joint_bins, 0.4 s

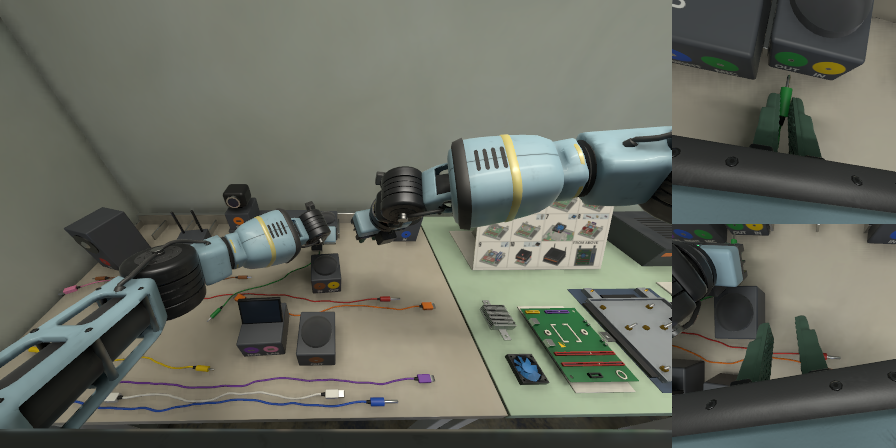R joints 121 26 -117 105 -105 55 69, 523 -79 205, 46 14 -88, 30 -96 0, 24. L joints 82 8 -90 57 -136 58 63, 665 56 48, 58 -1 -82, 0 -100 1, 10. Torso joints 504. Base. Head 0 40. Camera 116 0 589, 76 0 -64, 0 -100 0

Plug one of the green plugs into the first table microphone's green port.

128 128 128 128 128 128 128 55 129 120 130 107 134 121 116 0 128 128 128 128 128 128
